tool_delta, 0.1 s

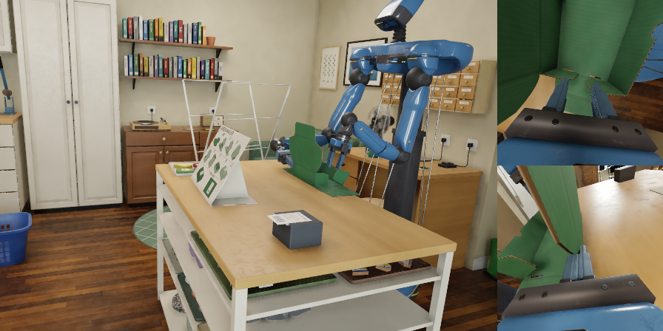R 254 421 1920, 36 31 -88, -93 4 -37, 3. L 421 375 1736, -24 97 -3, 92 23 32, 44. Base. Camera 1309, 1 22 98, 100 -5 0

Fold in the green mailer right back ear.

R500500500500500500498 L499493513494500501500
